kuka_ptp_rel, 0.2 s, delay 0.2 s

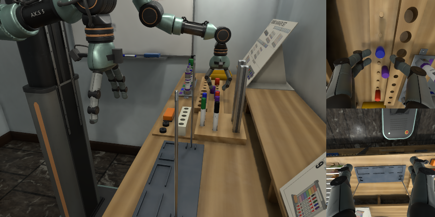R joints -32 2 135 1 -103 -89, 243 -241 998, 0 0 -100, 0 100 0, 126, tips 0 -75 146, 12 74 147, -12 74 147. L joints 21 10 58 10 -79 -6, 512 328 872, 0 0 -100, -100 0 0, 42, tips 0 30 146, 12 -29 146, -12 -29 147. Torso joints 930. Base. Camera 487 -689 1201, -21 89 -41, 97 22 -2

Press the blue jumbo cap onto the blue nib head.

L: PTP_REL {A1 0.27, A2 -0.11, A3 -1.24, A4 -0.10, A5 0.96, A6 -0.15}
L: GRIP(39.9)
L: SET_thumb({thumb_x 0.0, thumb_y -3.0, thumb_z 0.0})
L: SET_index({index_x 0.0, index_y 2.7, index_z 0.5})
L: SET_middle({middle_x 0.0, middle_y 2.9, middle_z 0.0})
